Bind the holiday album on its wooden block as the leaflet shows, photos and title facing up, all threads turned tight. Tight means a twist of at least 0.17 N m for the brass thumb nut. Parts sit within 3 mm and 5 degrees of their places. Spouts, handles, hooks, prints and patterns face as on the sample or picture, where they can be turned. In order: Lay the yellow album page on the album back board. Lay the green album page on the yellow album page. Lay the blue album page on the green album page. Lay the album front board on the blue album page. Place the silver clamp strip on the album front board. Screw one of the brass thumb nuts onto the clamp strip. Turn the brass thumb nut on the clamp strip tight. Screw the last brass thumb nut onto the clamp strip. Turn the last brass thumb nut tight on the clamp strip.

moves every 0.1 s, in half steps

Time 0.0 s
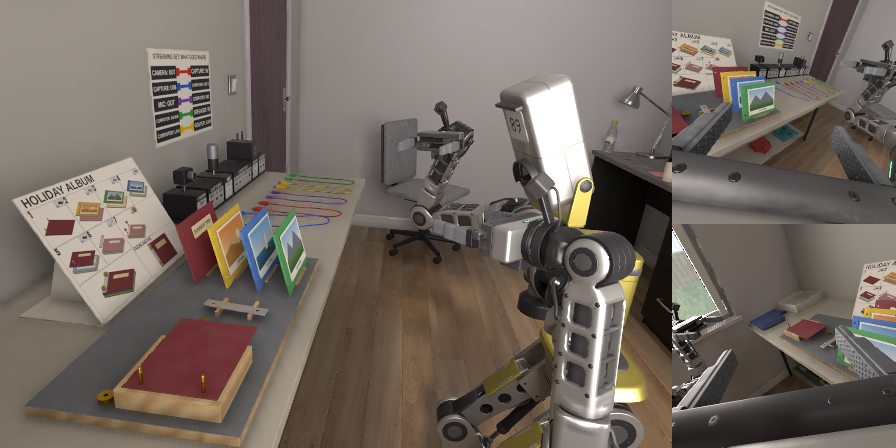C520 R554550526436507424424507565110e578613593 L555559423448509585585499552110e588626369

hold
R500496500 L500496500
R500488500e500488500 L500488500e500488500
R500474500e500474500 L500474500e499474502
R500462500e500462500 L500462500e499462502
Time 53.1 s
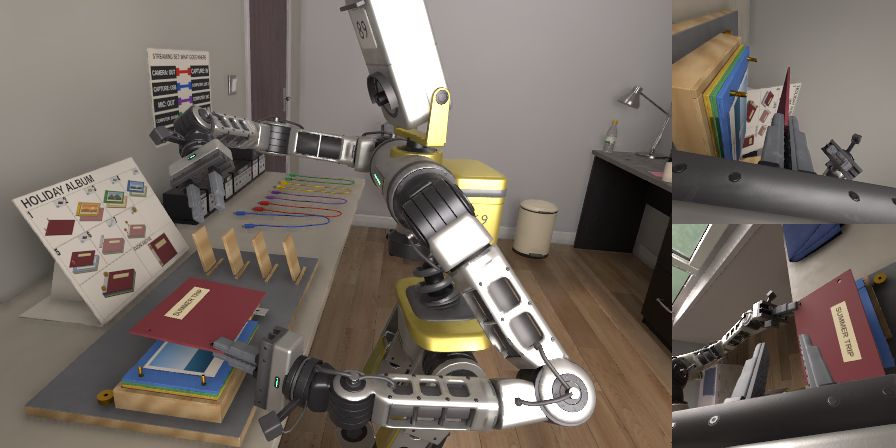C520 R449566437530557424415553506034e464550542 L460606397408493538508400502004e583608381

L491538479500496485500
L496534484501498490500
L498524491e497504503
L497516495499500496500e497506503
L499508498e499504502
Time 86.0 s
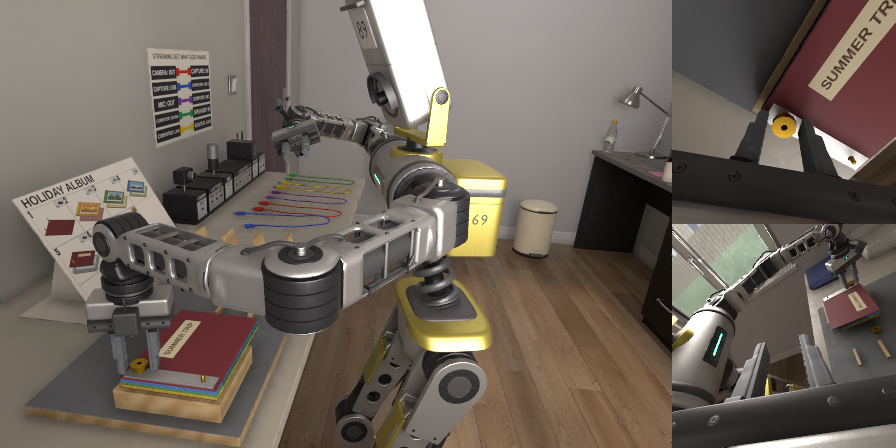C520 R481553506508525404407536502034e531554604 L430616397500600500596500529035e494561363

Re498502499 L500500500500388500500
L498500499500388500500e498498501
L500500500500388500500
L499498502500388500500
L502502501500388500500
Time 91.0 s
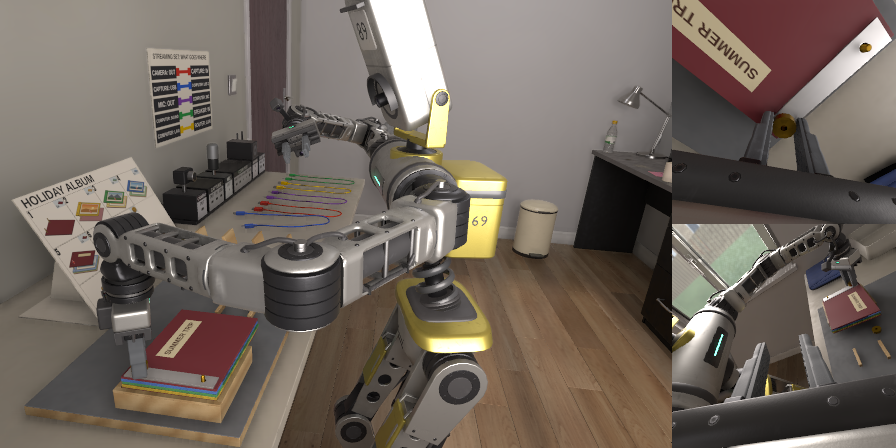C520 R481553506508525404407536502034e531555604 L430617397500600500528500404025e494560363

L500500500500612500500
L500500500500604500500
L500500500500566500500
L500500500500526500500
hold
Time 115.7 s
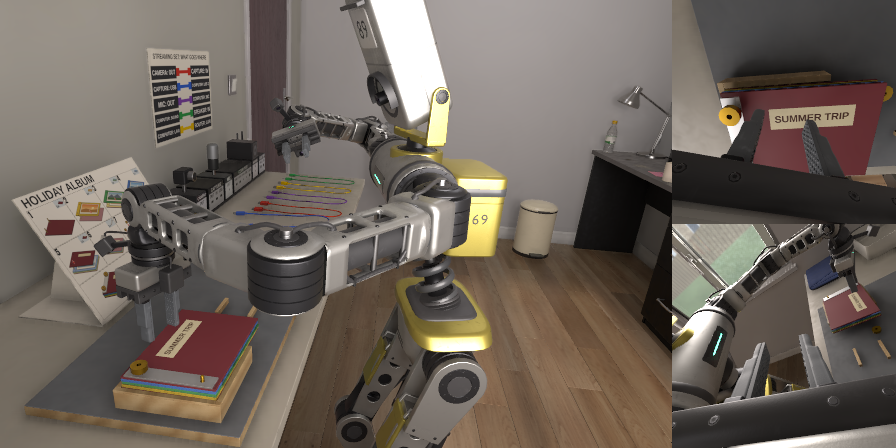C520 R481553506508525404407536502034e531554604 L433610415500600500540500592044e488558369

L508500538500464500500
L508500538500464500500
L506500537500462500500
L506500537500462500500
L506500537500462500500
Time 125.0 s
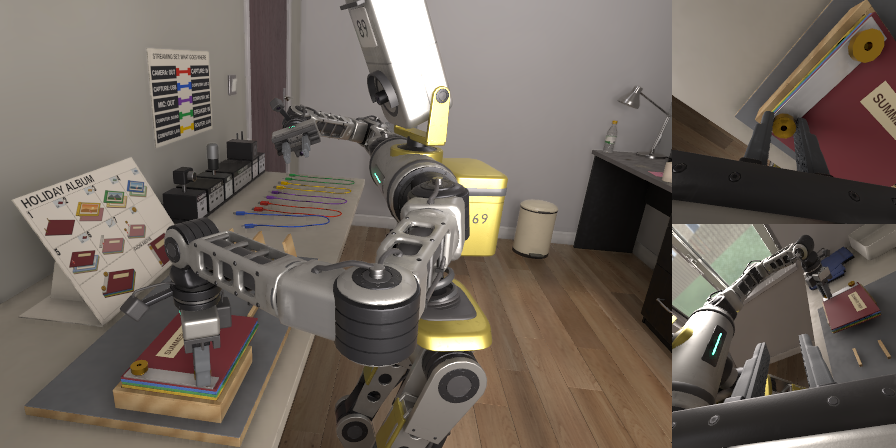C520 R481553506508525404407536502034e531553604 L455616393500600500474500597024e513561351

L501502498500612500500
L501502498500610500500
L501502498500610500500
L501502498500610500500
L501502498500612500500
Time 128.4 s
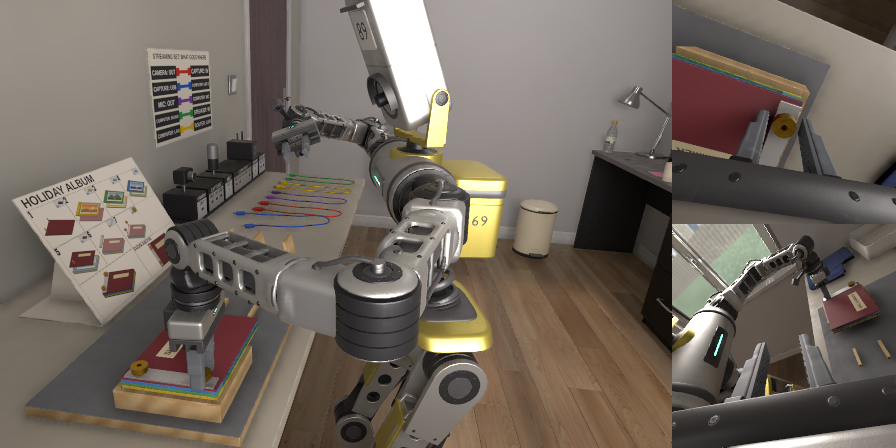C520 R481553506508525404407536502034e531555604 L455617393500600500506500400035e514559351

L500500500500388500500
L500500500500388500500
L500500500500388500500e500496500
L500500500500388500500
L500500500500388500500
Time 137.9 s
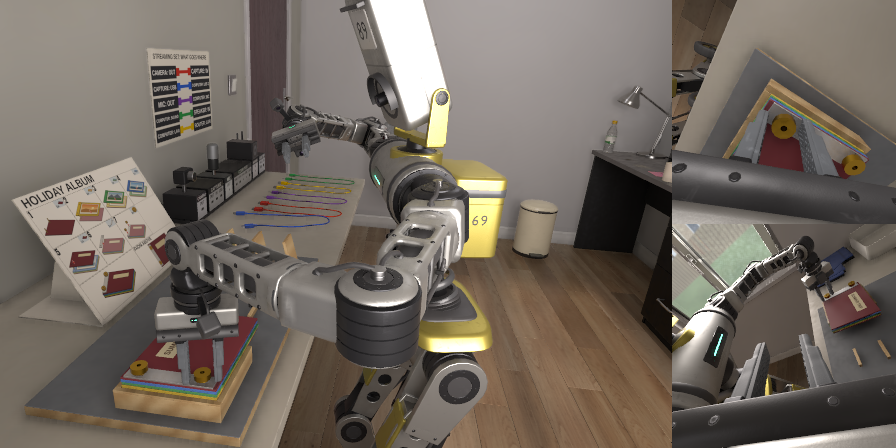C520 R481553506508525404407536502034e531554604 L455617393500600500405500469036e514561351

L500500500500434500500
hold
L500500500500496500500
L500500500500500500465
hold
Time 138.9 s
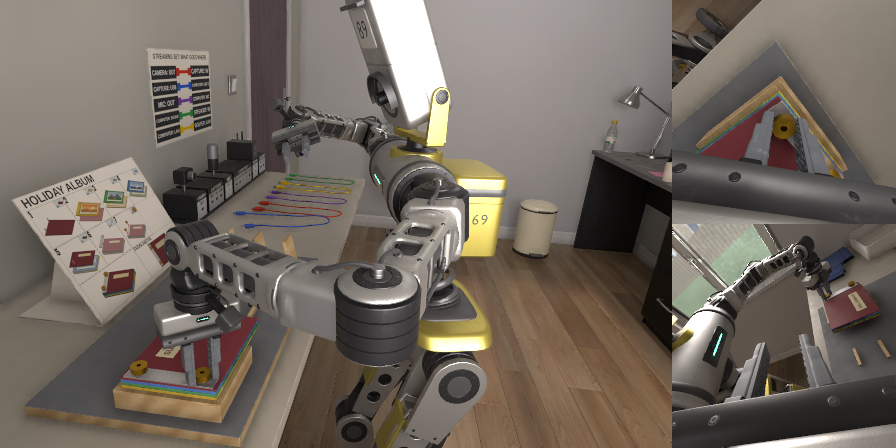C520 R481553506508525404407536502034e531554604 L455617393500600500411500455024e514560351

L500500500500608500500
L500500500500612500500
L500500500500612500500
L500500500500612500500e498494501
L500500500500612500500
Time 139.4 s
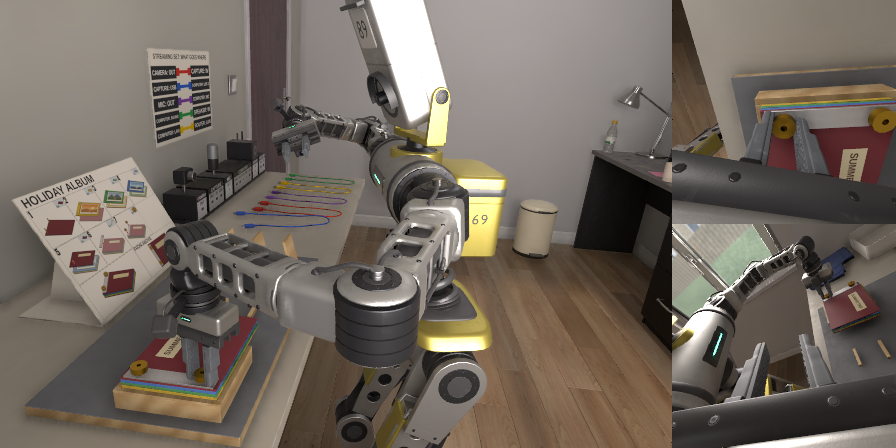C520 R481553506508525404407536502034e531554604 L455617393500600500414500551024e513560351

L500500500500612500500
L500500500500612500500
L500500500500614500500
L502500501500614500500
L502500501500612500500e503494497
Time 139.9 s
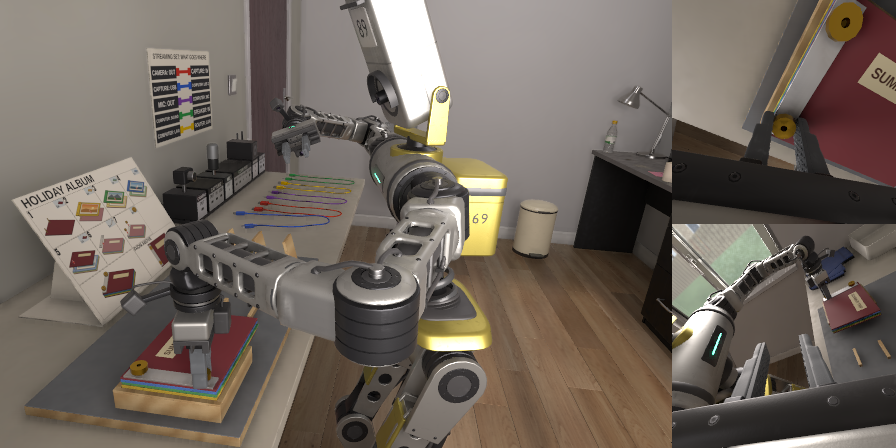C520 R481553506508525404407536502034e531553604 L455617393500600500491500600024e513561351

L500500500500612500500
L500500500500612500500
L500500500500612500500
L500500500500612500500
L500500500500612500500
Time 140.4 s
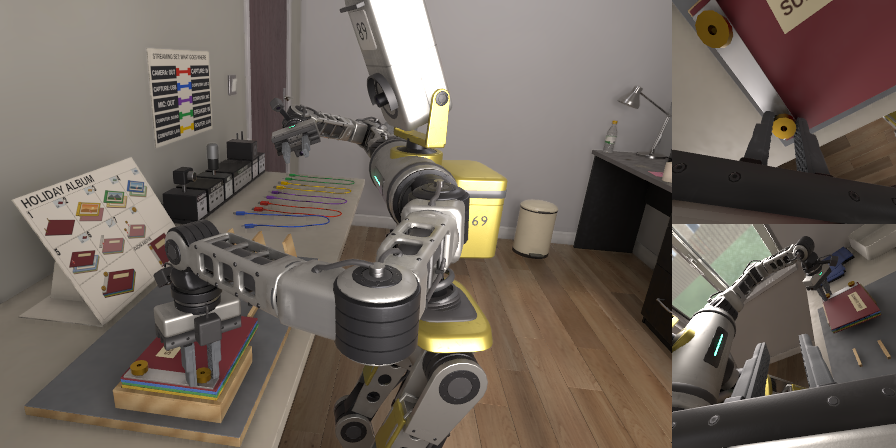C520 R481553506508525404407536502034e531555604 L455617393500600500586500551024e513560351

L501500498500612500500e500494500
L501500498500612500500
L500500500500612500500
L500500500500612500500
L500500500500614500500
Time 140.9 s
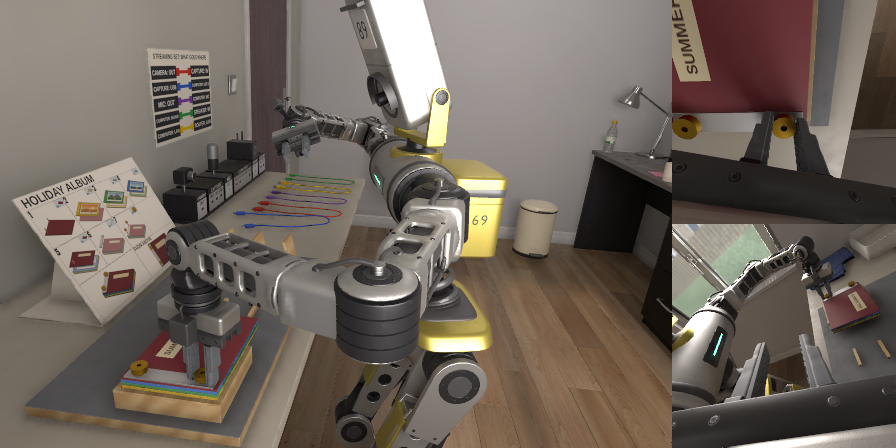C520 R481553506508525404407536502034e531554604 L455617393500600500588500452024e514560351

L500500500500614500500
L498500499500612500500e498496501
L498500499500612500500
L500500500500612500500
L500500500500612500500
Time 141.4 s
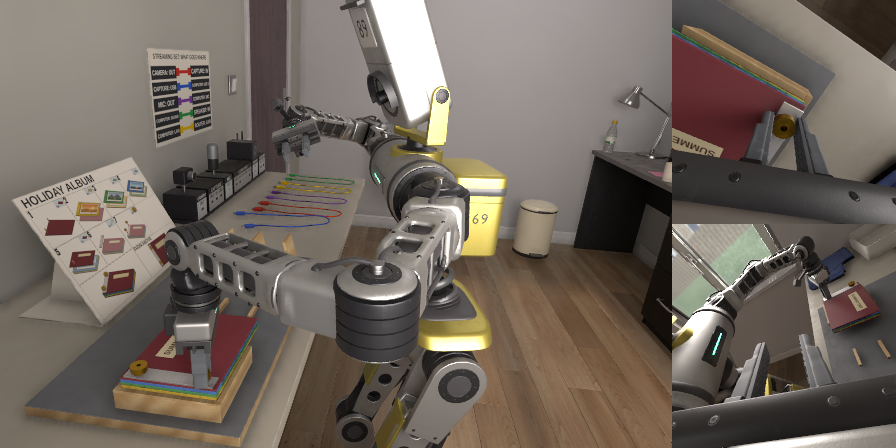C520 R481553506508525404407536502034e531554604 L455617393500600500503500400024e514560351

L500500500500606500500
L500500500500568500500
hold
hold
hold
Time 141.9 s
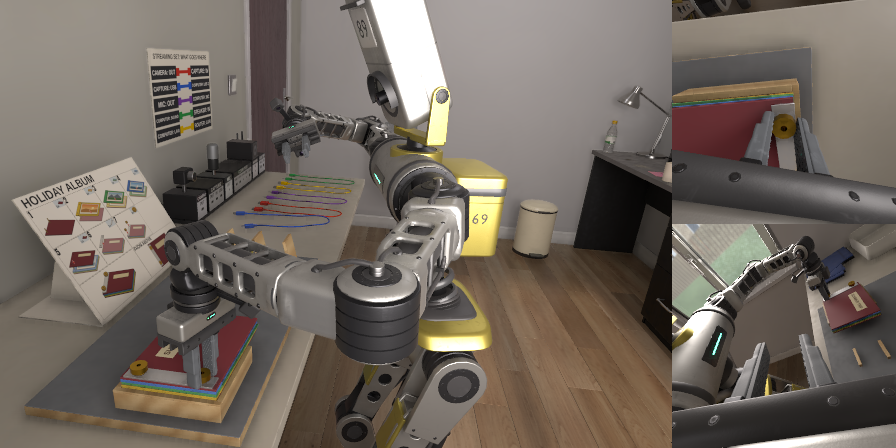C520 R481553506508525404407536502034e531554604 L455617393500600500455500411024e513560351

L500500500500500500511
hold
hold
hold
L500500500500476500500
L500500500500432500500e501492498
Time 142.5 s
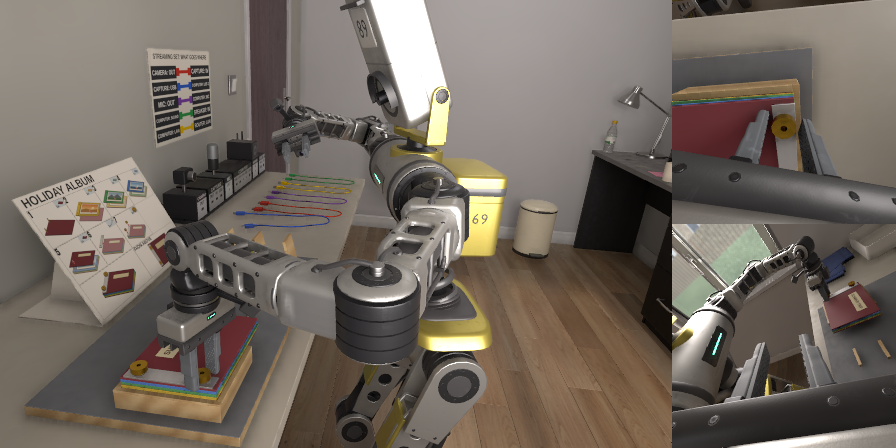C520 R481553506508525404407536502034e531554604 L455617393500600500460500408035e514560351

L500500500500398500500
L500498500500388500500
L500498500500388500500
L500500500500388500500
L500502500500388500500
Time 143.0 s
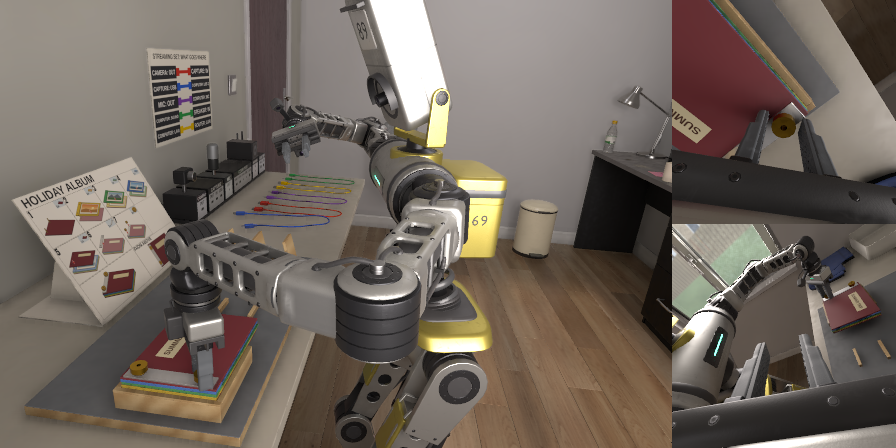C520 R481553506508525404407536502034e531554604 L455617393500600500555500416035e514560351

L500502500500388500500
L500500500500388500500e498496501
L500500500500388500500
L500500500500388500500
L500500500500388500500
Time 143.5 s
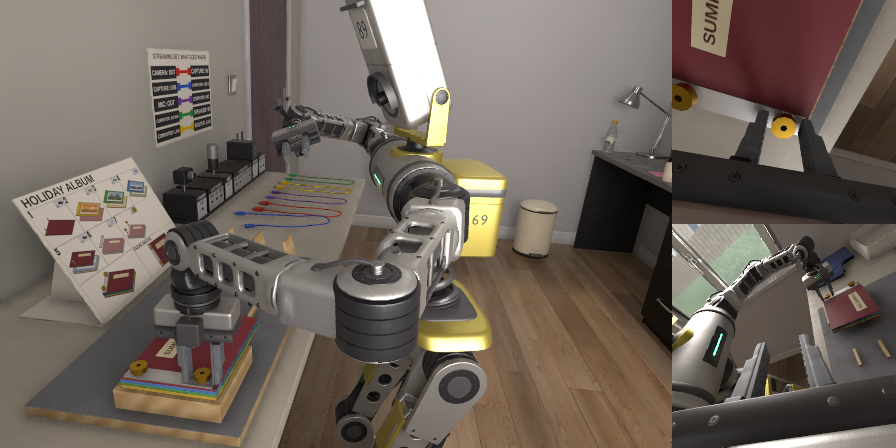C520 R481553506508525404407536502034e531554604 L455617393500600500600500504035e513560351

L500498500500388500500
L500500500500388500500
L500500500500386500500e498496501
L500500500500386500500
L500500500500388500500
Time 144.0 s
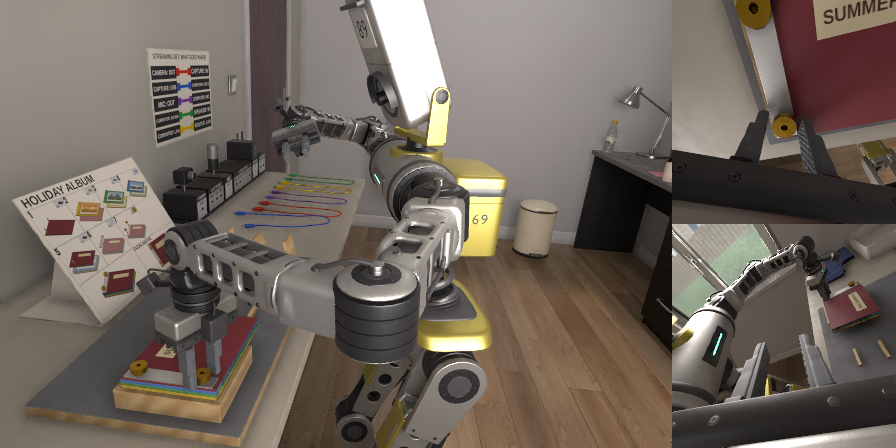C520 R481553506508525404407536502034e531554604 L455617393500600500547500588035e513560351

L500502500500388500500
L500500500500388500500
L500500500500388500500
L500500500500388500500e498496501
L500500500500388500500
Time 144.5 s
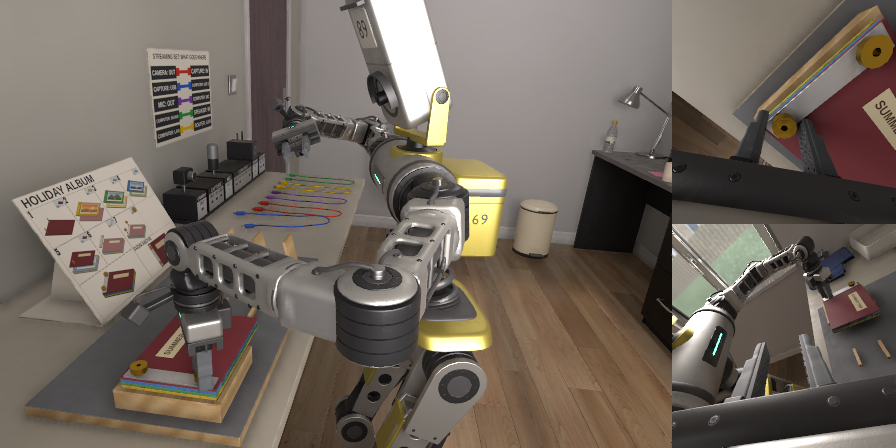C520 R481553506508525404407536502034e531554604 L455617393500600500449500586035e514560351

L500500500500388500500
L500500500500388500500
L500500500500388500500
L500500500500388500500
L500500500500388500500e498498501
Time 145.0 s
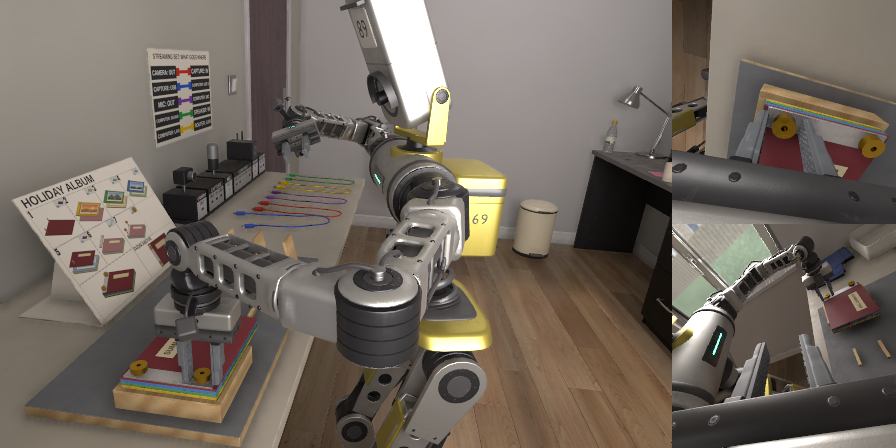C520 R481553506508525404407536502034e531554604 L455617393500600500400500500035e514561351

L500500500500388500500
L500500500500412500500
L500500500501456498500
hold
L500500500500498500500
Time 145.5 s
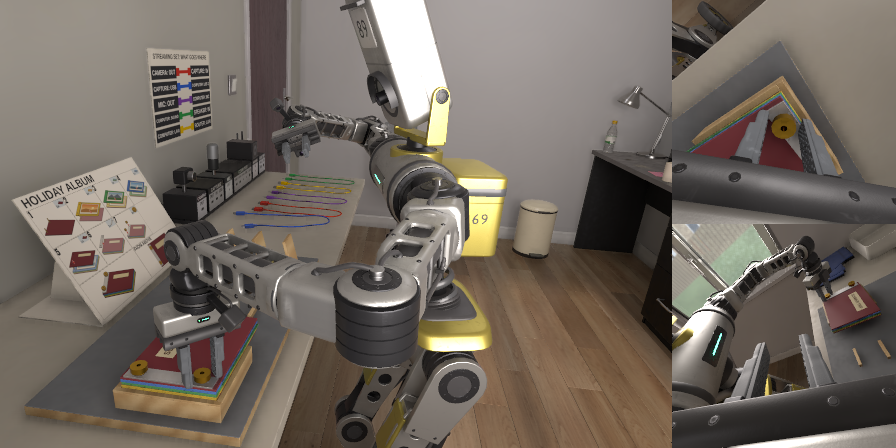C520 R481553506508525404407536502034e531554604 L455617393500600500418500443035e513561351

L500500500500500500465
hold
L500500500
hold
L500500500500524500500
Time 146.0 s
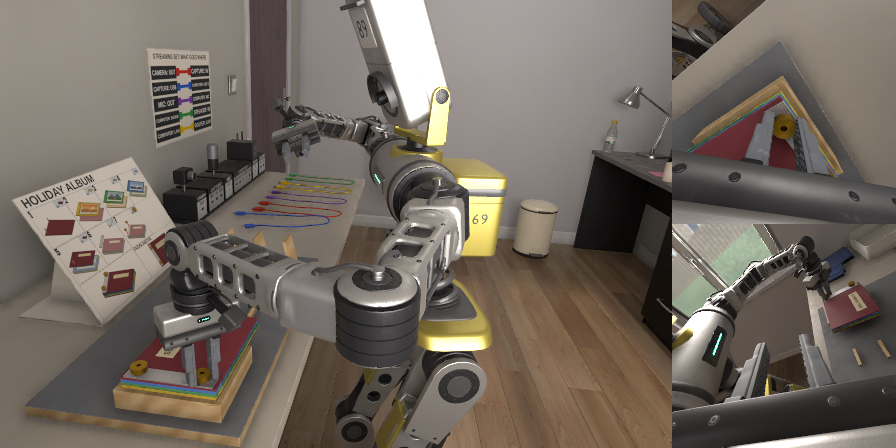C520 R481553506508525404407536502034e531554604 L455617393500600500418500443023e514561351

L500500500500568500500
L500500500500600500500
L500500500500612500500e501490498
L500500500500612500500
L500500500500612500500
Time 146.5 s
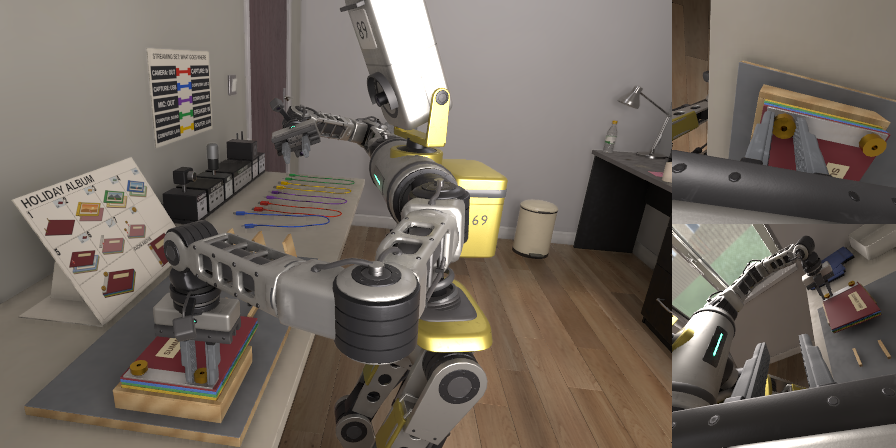C520 R481554506508525404407536502034e531554604 L455617393500600500403500523023e513560351

L500500500500612500500
L502500501500612500500
L502500501500612500500
L500500500500614500500
L500500500500614500500
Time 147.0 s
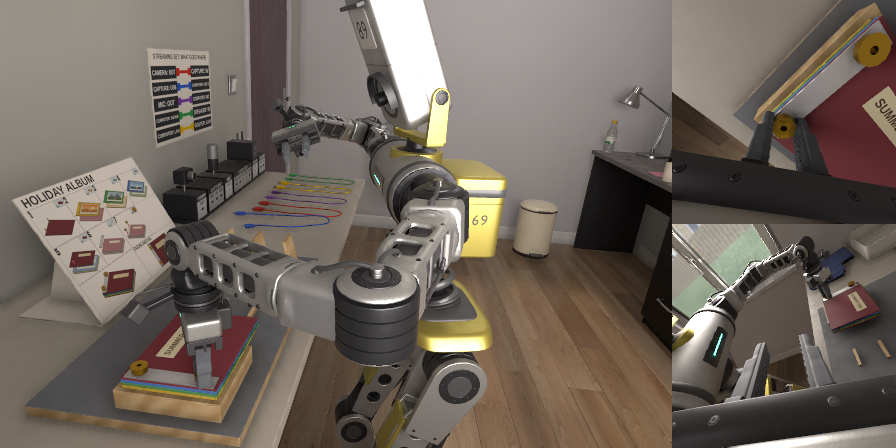C520 R481553506508525404407536502034e531554604 L455617393500600500470500595023e513560351

L500500500500612500500e498494501
L500500500500612500500
L500500500500612500500
L500500500500612500500
L500500500500612500500
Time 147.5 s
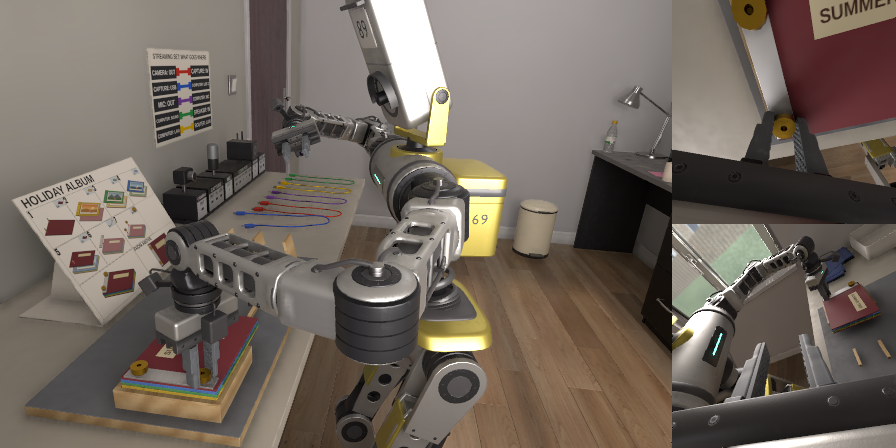C520 R481553506508525404407536502034e531554604 L455617393500600500566500575023e513560351

L500500500500612500500
L500500500500612500500
L500500500500614500500e498494501
L500500500500614500500
L500500500500612500500
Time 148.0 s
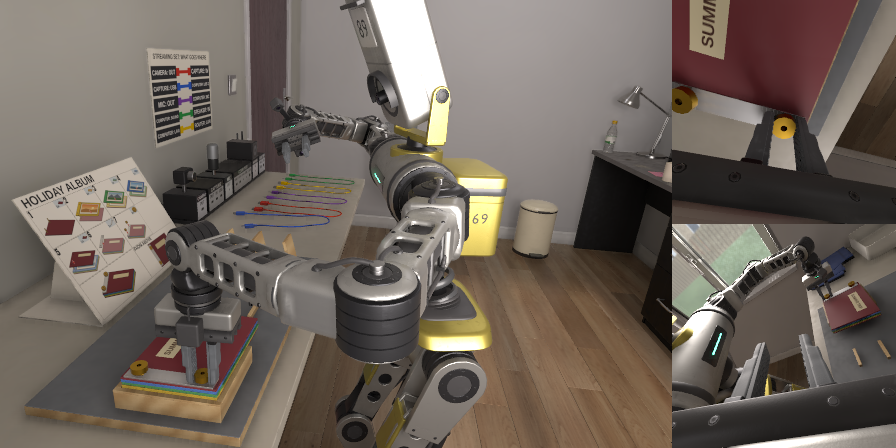C520 R481553506508525404407536502034e531553604 L455617393500600500598500481023e514560351

L501500498500612500500
L500500500500612500500
L500500500500612500500
L500500500500612500500
L500500500500612500500e498490499
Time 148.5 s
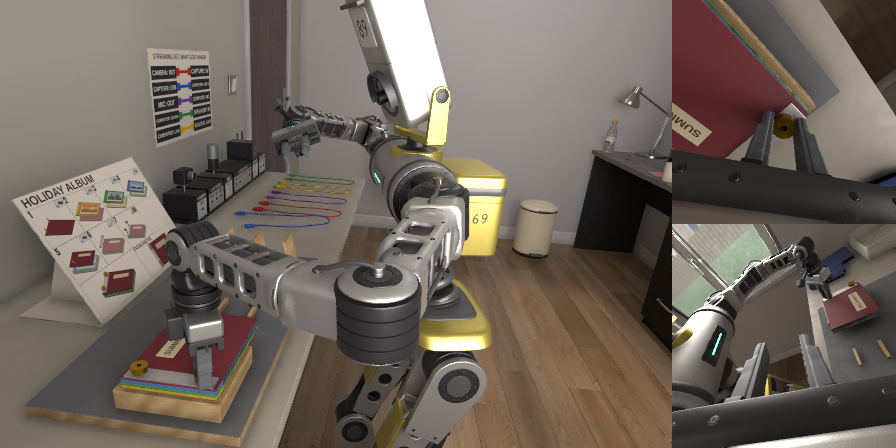C520 R481553506508525404407536502034e531553604 L455617393500600500534500406023e514560351

L500500500500612500500
L500500500500612500500
L500500500500588500500
L500500500500544500500
hold
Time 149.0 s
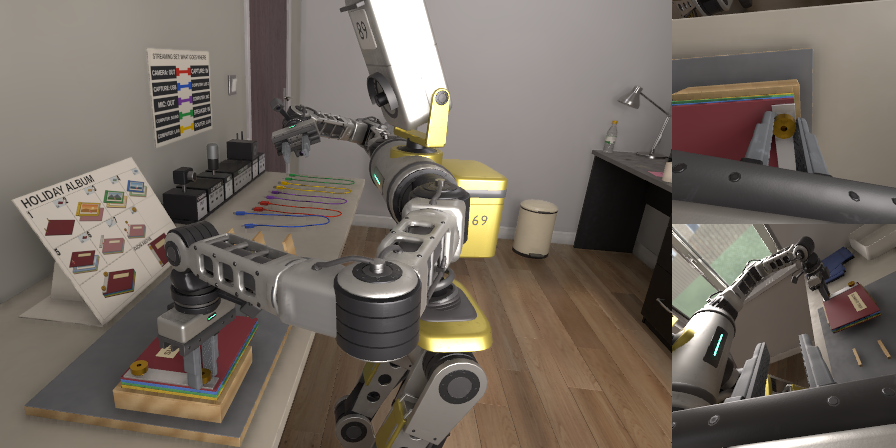C520 R481553506508525404407536502034e531554604 L455617393500600500455500410023e514559351

L500500500500502500500
hold
hold
L500500500500500500512
hold
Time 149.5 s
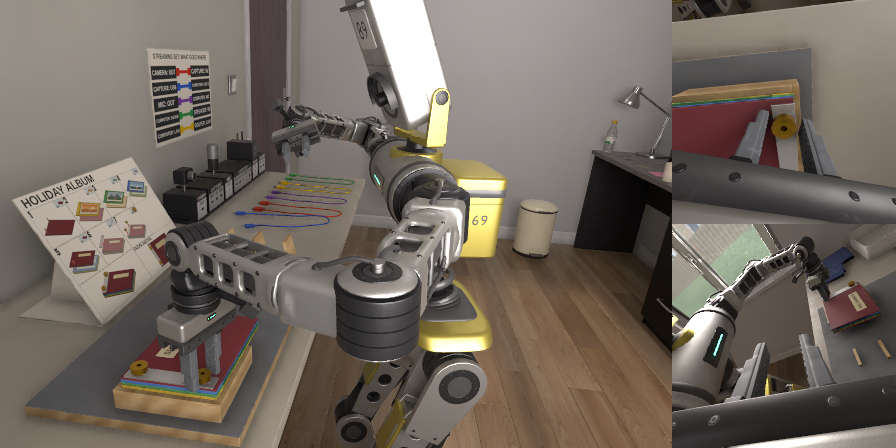C520 R481553506508525404407536502034e531554604 L455617393500600500455500411035e514559351

hold
hold
L500500500500476500500
L500500500500434500500
L500500500500404500500
L500500500500394500500
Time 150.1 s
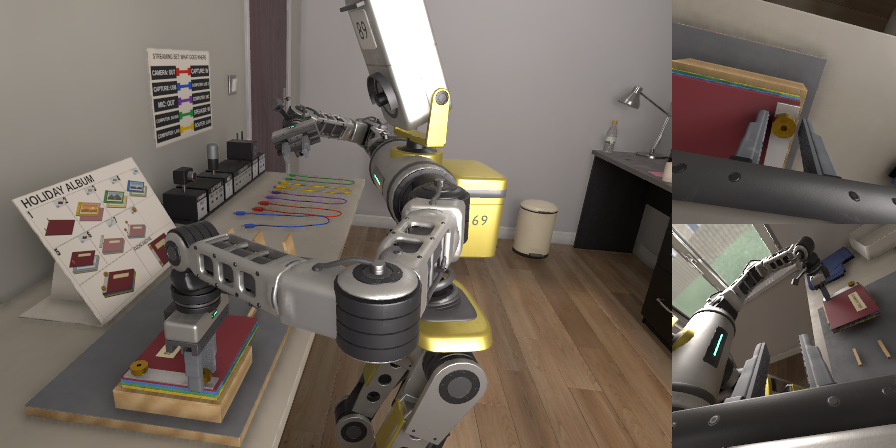C520 R481553506508525404407536502034e531554604 L455617393500600500494500400035e514560351

L500500500500392500500
L500500500500392500500
L500500500500392500500e495494503
L500500500500392500500
L500500500500392500500
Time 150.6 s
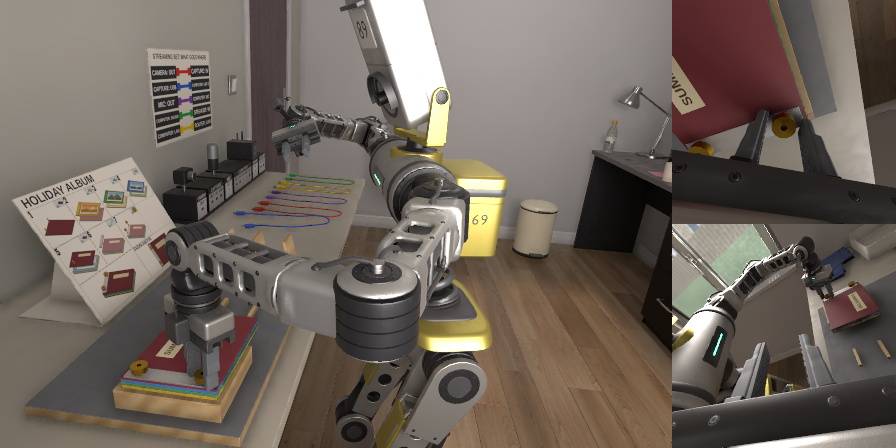C520 R481553506508525404407536502034e531554604 L455617393500600500580500441035e514559351

L500500500500392500500
L500500500500392500500
L500500500500392500500
L500500500500392500500
L500500500500392500500e498496501
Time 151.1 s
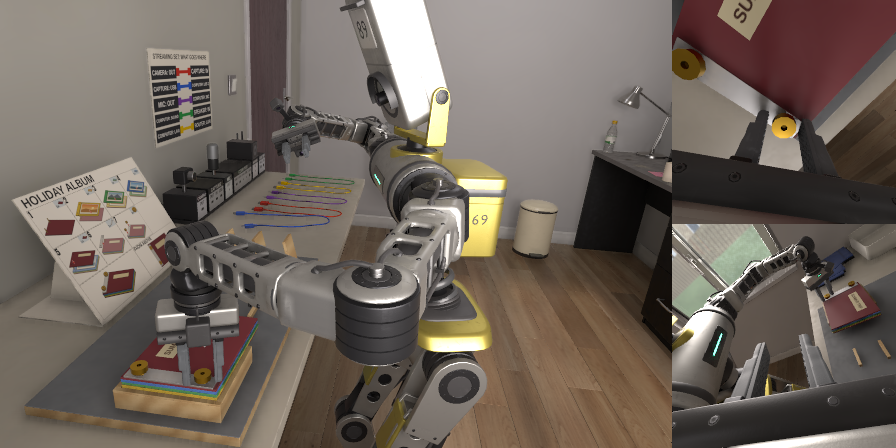C520 R481553506508525404407536502034e531554604 L455617393500600500594500535035e513560351

L500500500500392500500
L500500500500392500500
L500500500500394500500
L500500500500394500500
L500500500500392500500
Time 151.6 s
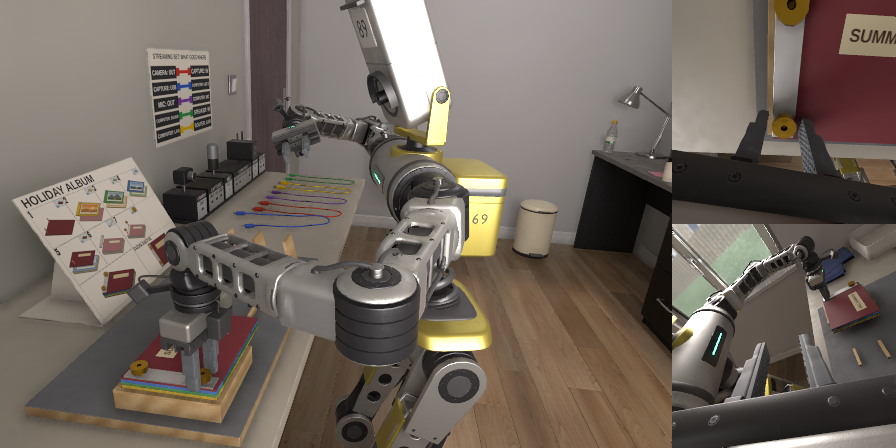C520 R481553506508525404407536502034e531554604 L455617393500600500522500597035e513560351

L500500500500392500500e498496501
L500500500500392500500
L500500500500392500500
L500500500500392500500
L500500500498392499500
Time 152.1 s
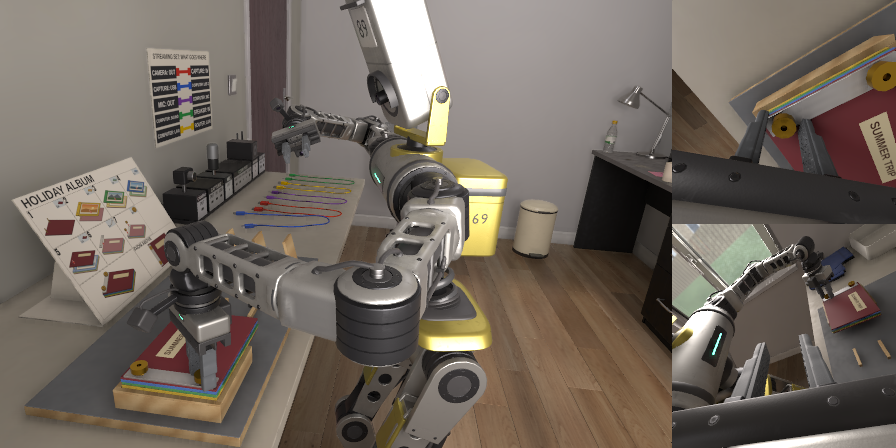C520 R481553506508525404407536502034e531553604 L455617393500600500430500572035e514561351

L500500500498392499500
L500500500500392500500e498496501
L500500500500416500500
L500500500500458500500
hold
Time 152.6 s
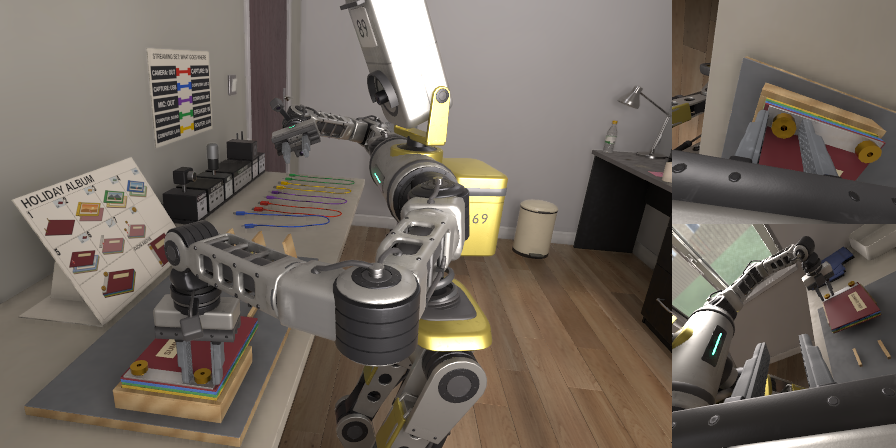C520 R481553506508525404407536502034e531553604 L455617393500600500400500502035e513560351

L500500500
L500500500500500500465
hold
hold
hold
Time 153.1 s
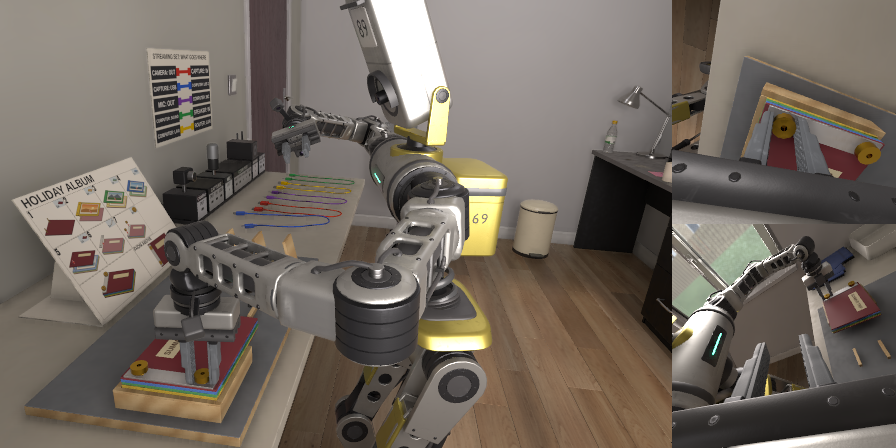C520 R481553506508525404407536502034e531553604 L455617393500600500400500501025e513560351

L500500500500524500500
L500500500500564500500
L500500500500592500500
L500500500500602500500
L500500500500604500500
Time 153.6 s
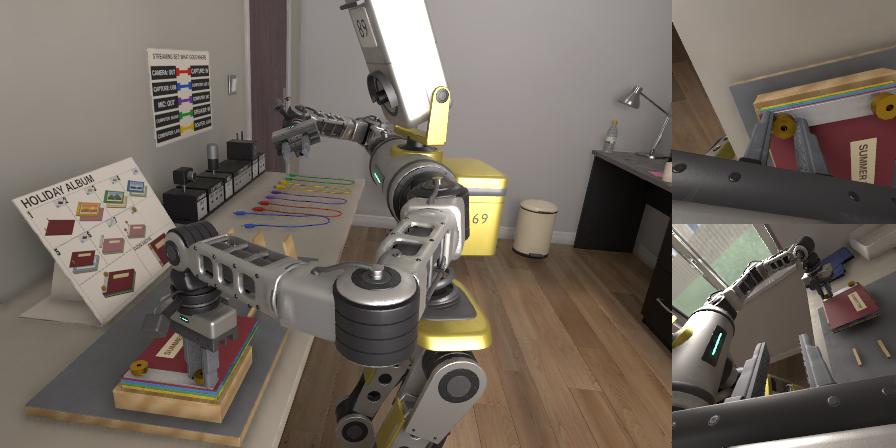C520 R481553506508525404407536502034e531553604 L455617393500600500423500564025e513561351

L500500500500604500500
L500500500500604500500e503494497
L500500500500604500500
L500500500500604500500
L500500500500604500500
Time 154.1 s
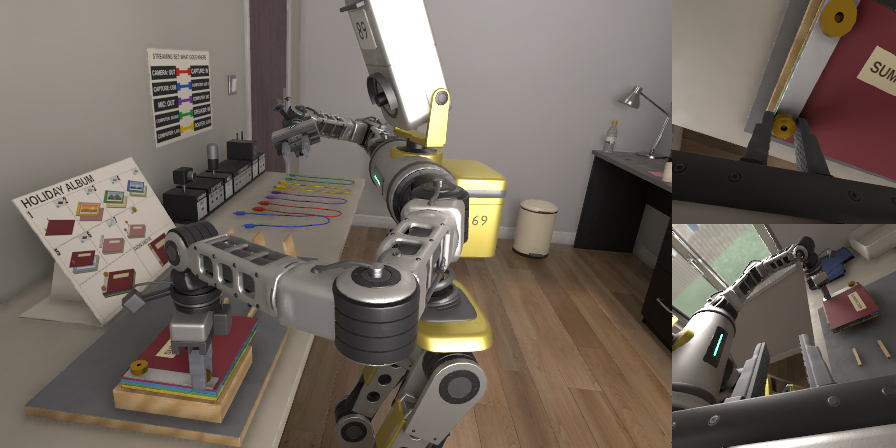C520 R481553506508525404407536502034e531554604 L455617393500600500507500600025e513560351

L500500500500604500500
L500500500500604500500
L500500500500604500500e498494501
L501500498500604500500
L502500499500606500500
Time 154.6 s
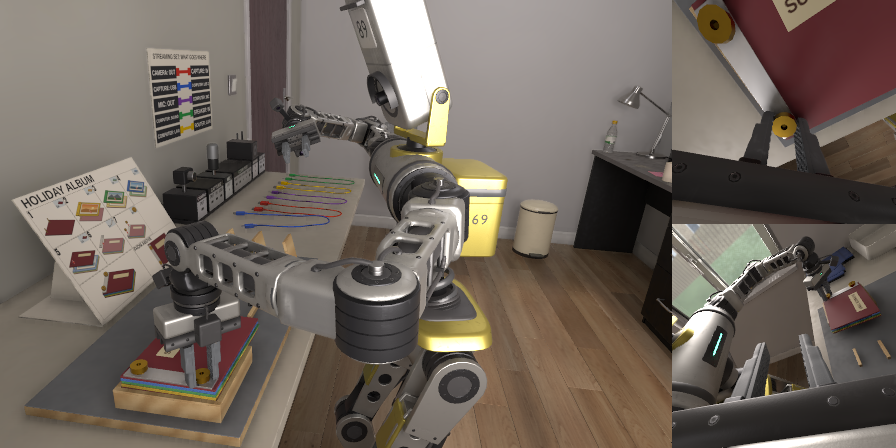C520 R481553506508525404407536502034e531554604 L455617393500600500585500552024e513560351

L502500501500606500500
L500500500500604500500
L501500502500604500500
L502500501500582500500
L502500501501542498500
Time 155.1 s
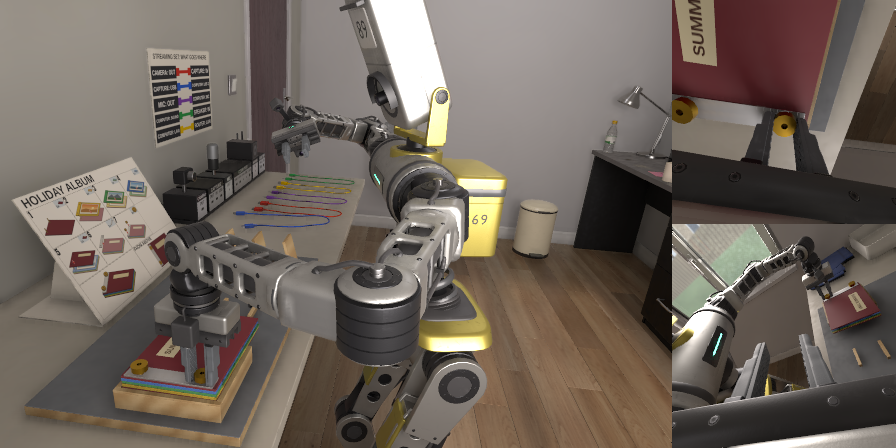C520 R481554506508525404407536502034e531554604 L455617393499600500596501473023e514560351

hold
hold
L504500501498502499521
hold
L500498500500502500500
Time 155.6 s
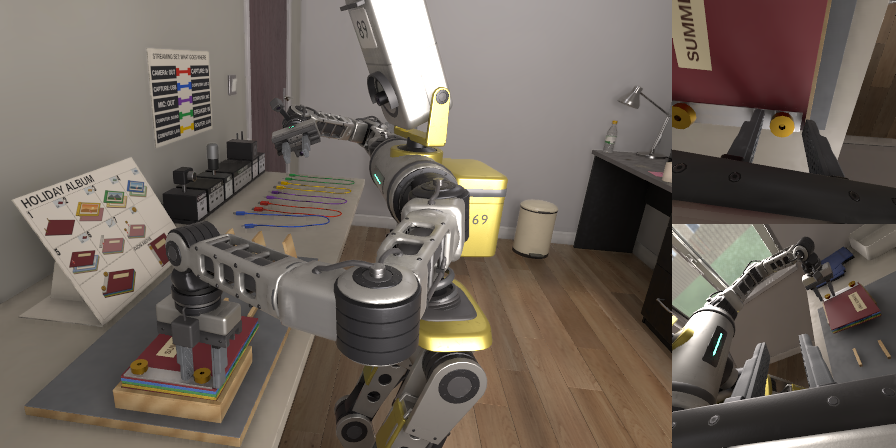C520 R481553506508525404407536502034e531554604 L455617393500600500596500471044e514560351

hold
hold
L500494500
L500486500
L500474500
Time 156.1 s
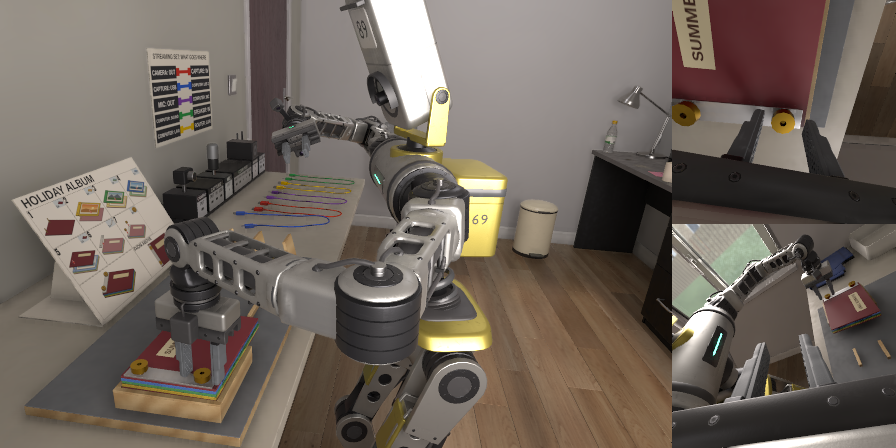C520 R481553506508525404407536502034e531554604 L455616393500600500596500471044e514560351

L501462502
L503450503497500503500e501480498
L507440506494500507500e501478498
L514434510491500510500e504476499
L517432513488500513500
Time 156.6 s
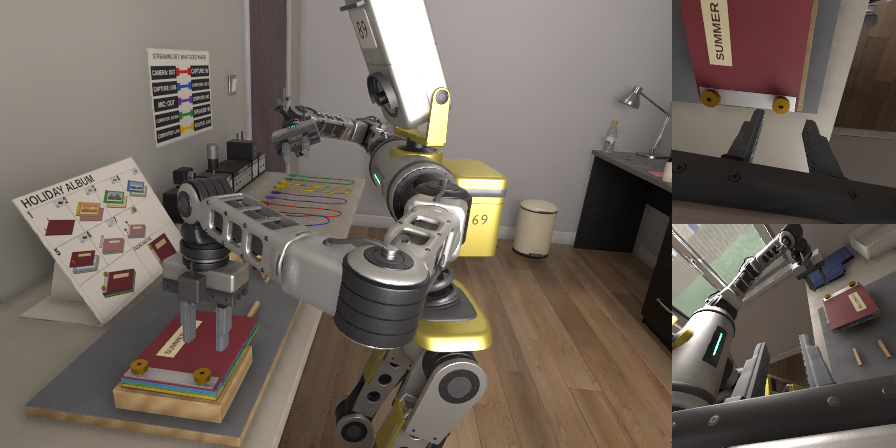C520 R481554506508525404407536502034e531554604 L457600395494600495595504471044e514555350

L518434516487500515500
L517442513488500513500
L514460510491500510500
L509476507494500507500
L503488503
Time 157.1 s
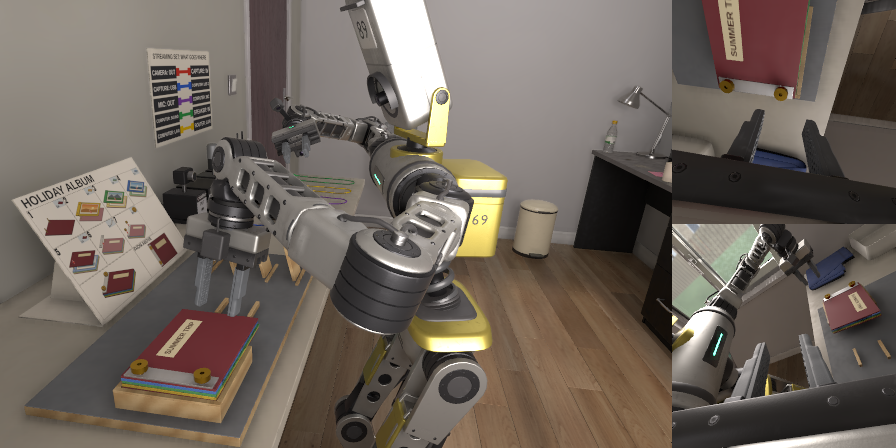C520 R481553506508525404407536502034e531554604 L461589398484598487595511470044e514551351

hold
hold
hold
hold
hold
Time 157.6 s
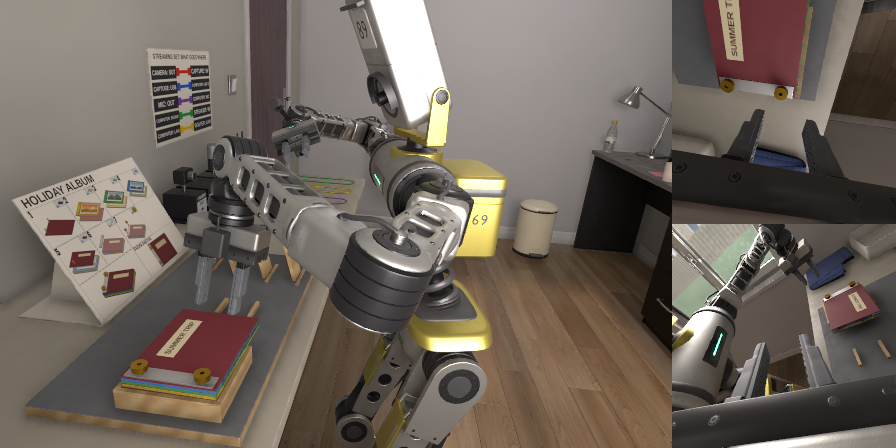C520 R481553506508525404407536502034e531554604 L461588398484598486595511470044e514551351

hold
hold
hold
hold
hold
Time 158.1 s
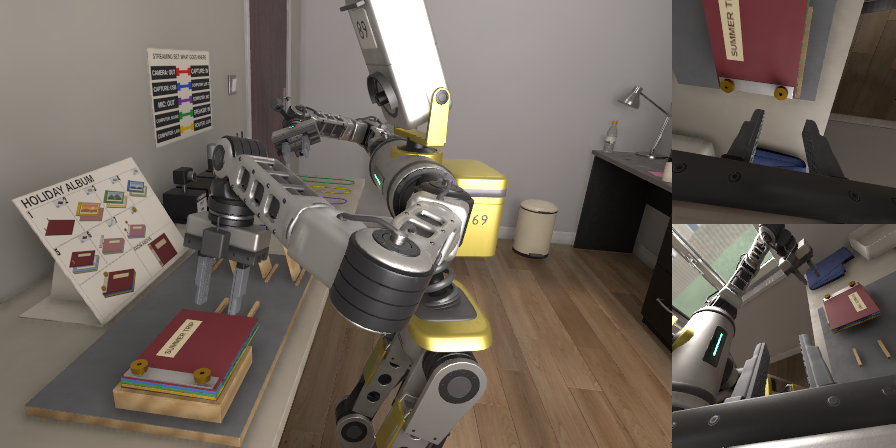C520 R481553506508525404407536502034e531554604 L461588398484598486595511470044e514551351

done
